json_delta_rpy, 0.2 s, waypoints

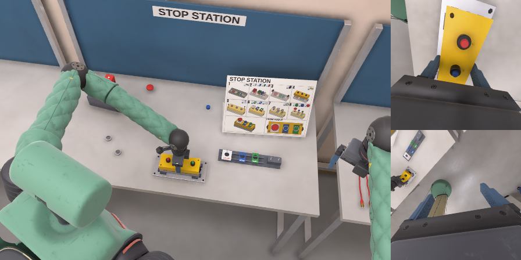R 604 -533 650, 0 0 -100, 0 -100 0, 110. L 590 65 60, 0 0 -100, 88 47 0, 68. Base. Camera 1 -429 1525, 45 31 -84, 59 -80 2

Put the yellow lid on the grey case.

{"right": {"position": {"x": -0.3, "y": 0.7, "z": 0.4}, "rotation": {"roll": -0.1, "pitch": -0.1, "yaw": 0.0}}, "left": {"position": {"x": 0.2, "y": -1.4, "z": -4.0}, "rotation": {"roll": 0.0, "pitch": 0.0, "yaw": -0.5}, "grip": 0.52}}
